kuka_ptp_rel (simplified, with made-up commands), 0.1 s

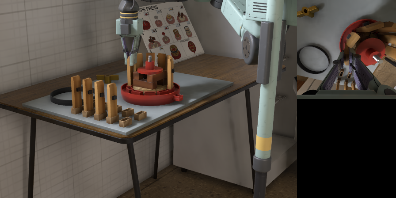R joints 34 111 -83 102 -69 92 130, 681 166 148, 0 0 -100, -87 -49 0, 11. Torso joints 571. Camera -679 1269 554, 72 -63 -30, -66 -75 -1

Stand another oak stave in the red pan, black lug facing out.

GRIP(24.0)
